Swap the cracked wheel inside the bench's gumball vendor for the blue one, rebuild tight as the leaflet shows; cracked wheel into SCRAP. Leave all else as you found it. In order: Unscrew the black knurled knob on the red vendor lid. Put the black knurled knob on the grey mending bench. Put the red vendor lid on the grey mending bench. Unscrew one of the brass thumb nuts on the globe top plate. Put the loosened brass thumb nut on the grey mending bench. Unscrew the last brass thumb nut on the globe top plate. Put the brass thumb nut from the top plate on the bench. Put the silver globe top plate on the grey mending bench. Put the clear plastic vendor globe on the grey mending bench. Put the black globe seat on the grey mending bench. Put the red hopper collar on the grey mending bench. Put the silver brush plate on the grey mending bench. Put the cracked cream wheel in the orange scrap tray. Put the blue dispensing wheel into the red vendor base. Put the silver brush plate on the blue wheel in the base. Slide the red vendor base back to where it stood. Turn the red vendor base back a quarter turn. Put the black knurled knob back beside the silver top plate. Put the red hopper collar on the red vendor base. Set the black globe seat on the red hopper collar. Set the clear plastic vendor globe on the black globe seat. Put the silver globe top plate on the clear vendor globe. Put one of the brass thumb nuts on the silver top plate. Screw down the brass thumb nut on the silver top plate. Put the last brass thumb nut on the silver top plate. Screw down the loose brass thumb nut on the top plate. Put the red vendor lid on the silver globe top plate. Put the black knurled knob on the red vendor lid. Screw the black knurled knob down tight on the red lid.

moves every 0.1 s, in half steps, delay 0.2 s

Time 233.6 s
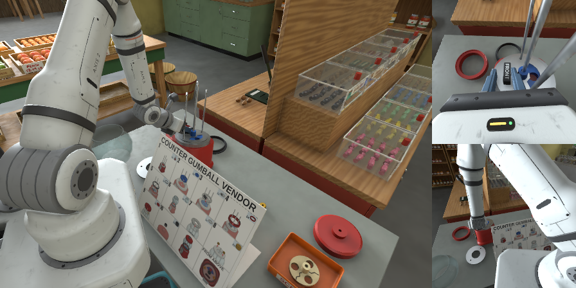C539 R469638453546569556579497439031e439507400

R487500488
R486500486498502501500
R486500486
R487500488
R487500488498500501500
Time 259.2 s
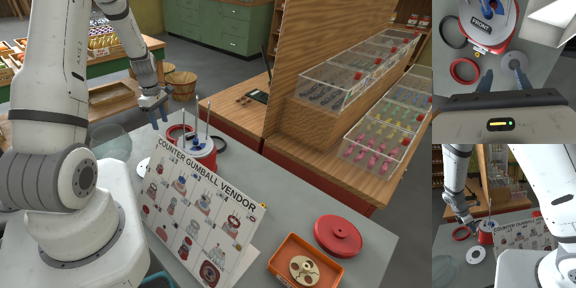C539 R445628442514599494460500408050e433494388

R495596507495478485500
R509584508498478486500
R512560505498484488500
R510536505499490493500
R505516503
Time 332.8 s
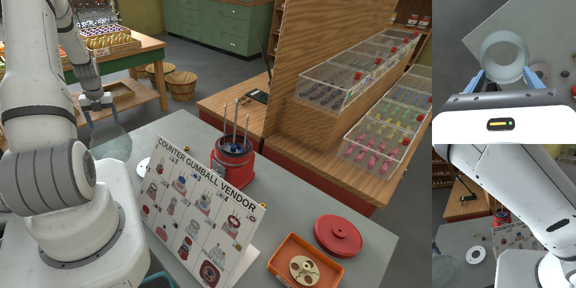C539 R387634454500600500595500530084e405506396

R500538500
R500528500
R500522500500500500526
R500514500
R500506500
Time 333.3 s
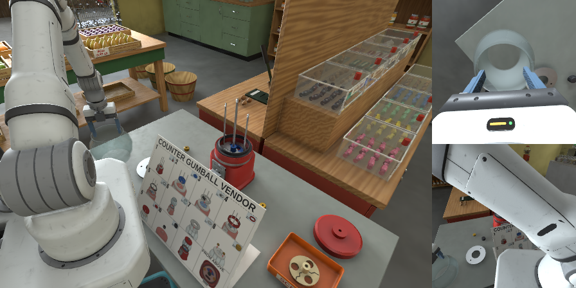C539 R387645454500600500595500530084e403512401

R502502499
hold
hold
hold
hold
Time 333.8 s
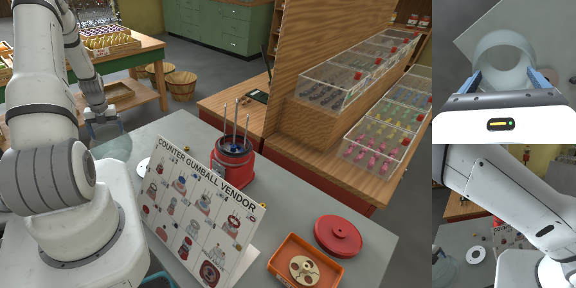C539 R387647454500600500595500530102e403513402

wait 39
R500488500
R503472500
R516446497
R536430493500502500500
R556422489501506502500
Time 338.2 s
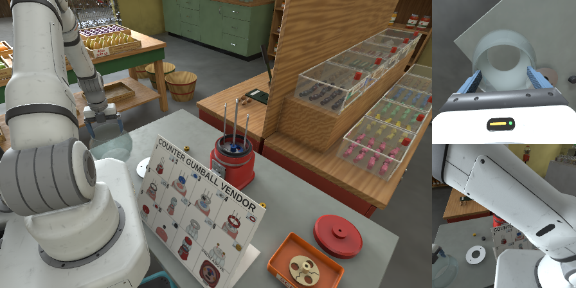C539 R387645454500600500595500530102e403512401

R571422484500506500500
R576422485500506500500
R578422484500506500500
R578422484500506500500
R578422484500506500500
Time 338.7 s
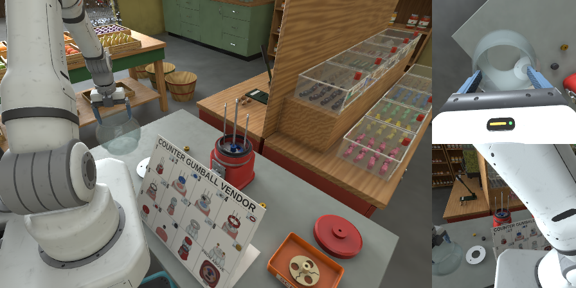C539 R402625450500600500597500526102e414497390

R578422484499506498500
R578422486500506497500
R578420486502506499500
R578420484500506500500
R578422484500506500500
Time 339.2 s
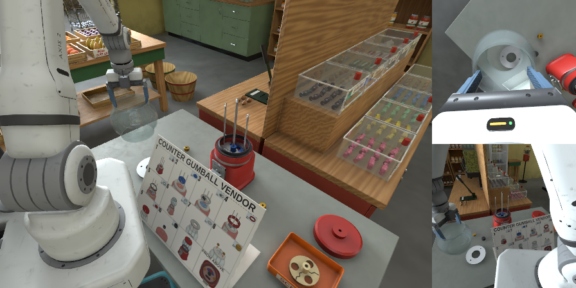C539 R423604446500600500598500520102e426485376

R578422486500506500500
R578422486500506500500
R579422485500506500500
R579422485500506500500
R579422485500508497500
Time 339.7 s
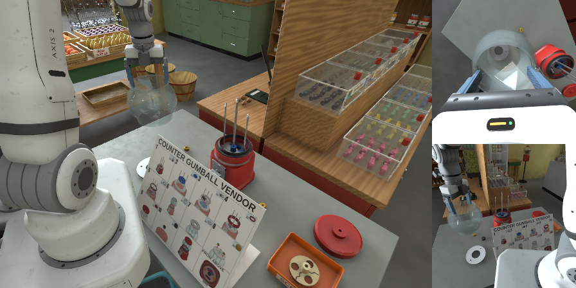C539 R444583441499600500599501515102e433479362

R579424485500508497500
R579424485500506500500
R585432483500506500500
R592440482502506499500
R598452482502506499500
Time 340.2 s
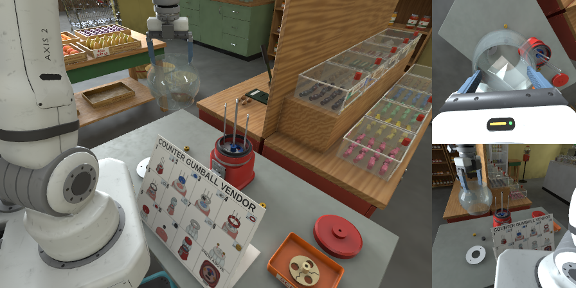C539 R466563436500600500600500508102e437476353

R602464481500506500500
R605480479499506498500
R608492476500506497500
R604496477502506499500
R598500480500506500500
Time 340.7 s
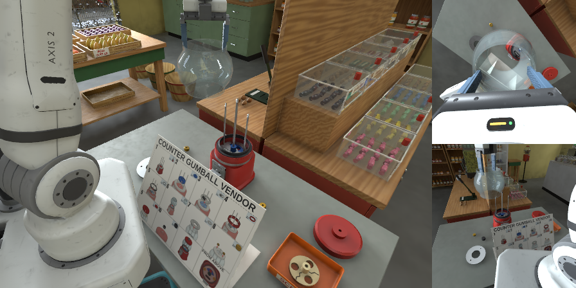C539 R492552431500600500600500503102e445477353

R576510485500506500500
R552524490
R523548493
R506572498
R500586500
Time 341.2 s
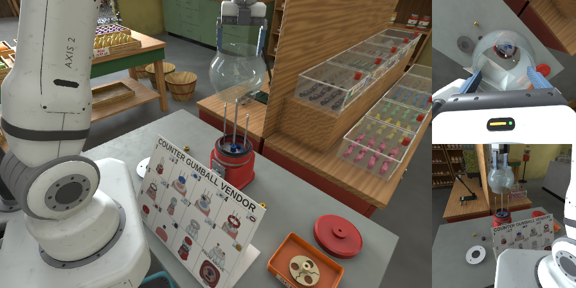C539 R515554426499600500600501498102e456481357

R500588500
R497588497
R497590497
R497588500
R499588498
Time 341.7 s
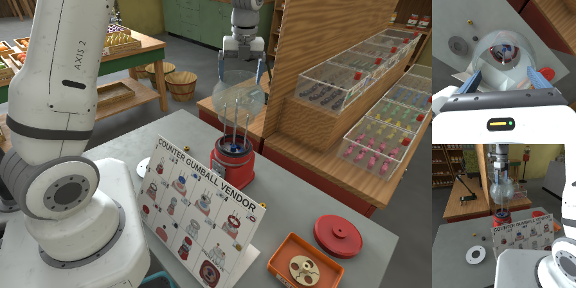C539 R516577426500600500600500498102e460484361

R499578498
R499564498
R499548498
R499534498499502498500
R500524500
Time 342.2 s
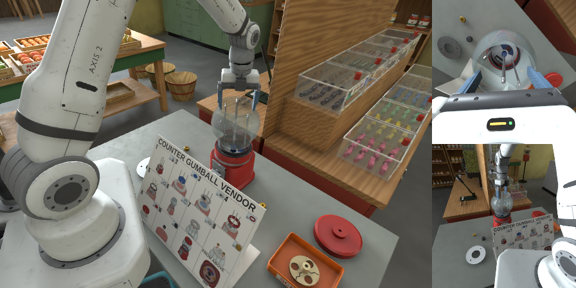C539 R516599426500600500600500498102e465489367

R499518498500500500500
R499510498
R499504498
hold
hold
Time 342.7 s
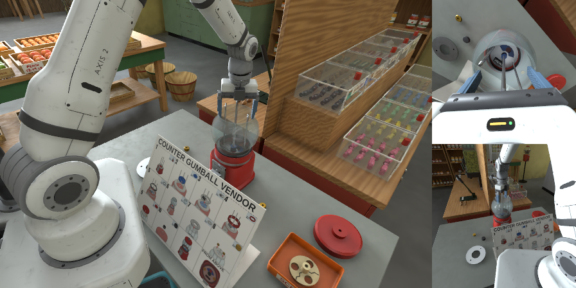C539 R516606426500600500600500498102e467492370

hold
hold
hold
R499504498500500500482
hold
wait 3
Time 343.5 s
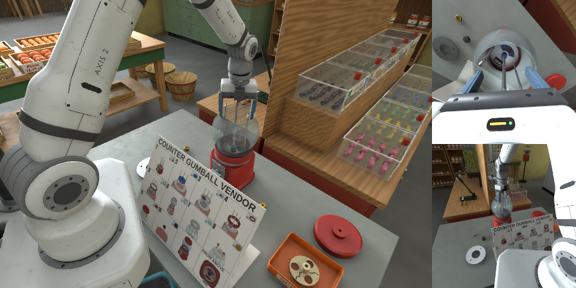C539 R516606426500600500600500498090e467492370

hold
hold
hold
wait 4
R500486500
R500470500
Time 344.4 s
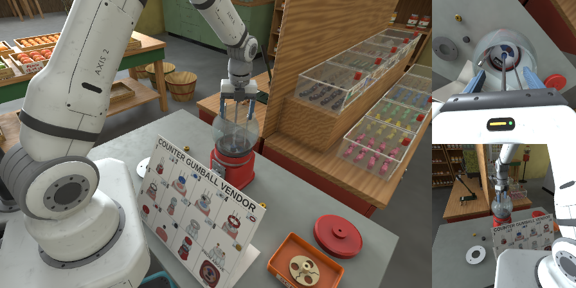C539 R516606426500600500600500498084e467492370

R500450500
R497438503
R490444513
R481464527500500500460
R465484548500500500460
